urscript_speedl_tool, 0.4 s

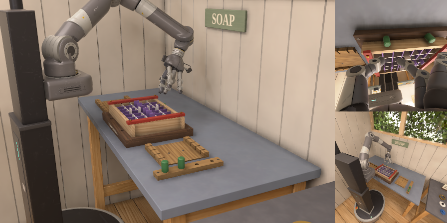R -24 431 1662, -38 87 -33, 39 -18 -90, 32, tips 0 -29 176, 30 121 160, 0 27 178, -30 124 157. Base. Camera 575, 0 31 95, 100 2 0

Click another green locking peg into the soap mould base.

speedl(in_tool([0.000, 0.000, 0.000, 0.00, 0.00, 0.00]), a=5)
rq_move(201)
set_thumb([0.000, 0.000, 0.000])
set_index([0.000, 0.003, -0.001])
set_middle([0.000, 0.000, 0.000])
set_ring([0.000, 0.000, 0.000])
set_base([-0.164, 0.005, -0.168])
